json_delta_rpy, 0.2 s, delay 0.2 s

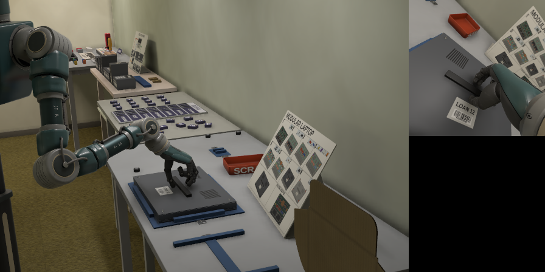R 316 -418 52, 0 -2 -100, 71 -71 1, 35, tips 15 22 124, 23 72 125, 6 72 126, -10 41 66, -21 40 58. Base. Camera -1198 -1247 704, 86 42 -28, 43 -90 -4

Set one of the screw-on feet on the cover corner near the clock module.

{"arm": {"position": {"x": 0.2, "y": 0.8, "z": 6.0}, "little": {"little_x": 0.9, "little_y": -1.0, "little_z": 0.9}}}
